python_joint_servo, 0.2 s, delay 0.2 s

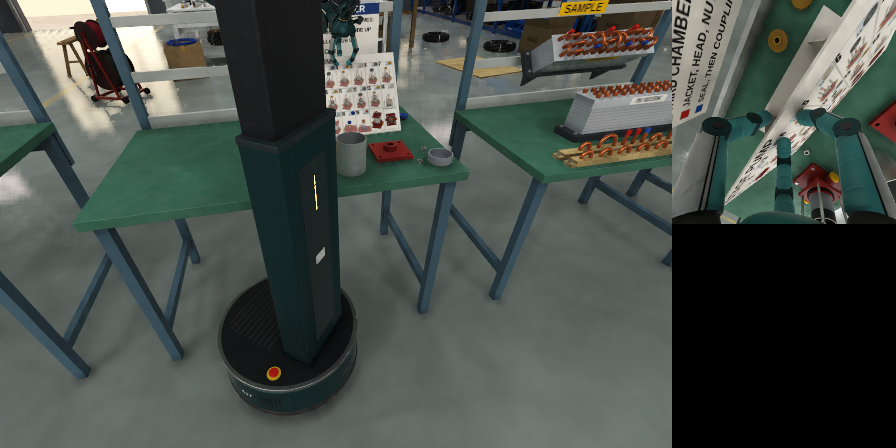R joints 95 59 48 36 -73 133, 102 -652 1035, 12 -13 -98, -66 73 -17, 35, tips 0 -26 152, 23 13 153, -22 13 153. Torso joints 712. Base. Camera -572 575 1328, 40 -68 -62, -87 -49 -3
arm.servo_j([1.661, 1.038, 0.844, 0.631, -1.266, 2.316])
arm.gripper.move(0.035)
arm.move_thumb(0.000, -0.026, 0.152)
arm.move_index(0.023, 0.013, 0.153)
arm.move_middle(-0.022, 0.013, 0.153)
torso.move(0.712)
base.move(0.000, 0.000, 0.000)

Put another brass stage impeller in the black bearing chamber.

arm.servo_j([1.661, 1.038, 0.843, 0.631, -1.266, 2.316])
arm.gripper.move(0.019)
arm.move_thumb(0.000, -0.018, 0.152)
arm.move_index(0.015, 0.008, 0.152)
arm.move_middle(-0.014, 0.008, 0.152)
